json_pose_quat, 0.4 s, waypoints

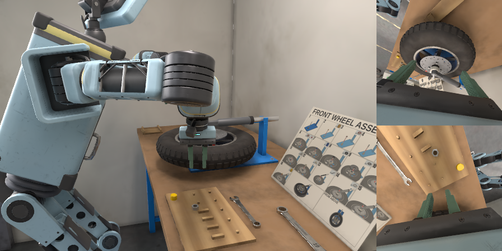R 397 -208 113, 1 2 -100, -96 28 0, 30. L 427 218 260, 24 -44 -86, 88 48 0, 110. Base. Camera 158 -994 449, 25 94 -25, 97 -26 -2
{"right": {"position": [0.397, -0.208, 0.113], "rotation": [0.008, -0.600, 0.800, 0.004], "gripper": 0.030}, "left": {"position": [0.427, 0.218, 0.260], "rotation": [0.226, 0.490, 0.831, -0.134], "gripper": 0.110}, "base": [0.000, 0.000, 0.000]}

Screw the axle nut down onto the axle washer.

{"right": {"position": [0.358, -0.297, 0.057], "rotation": [0.003, -0.741, 0.672, 0.001]}}
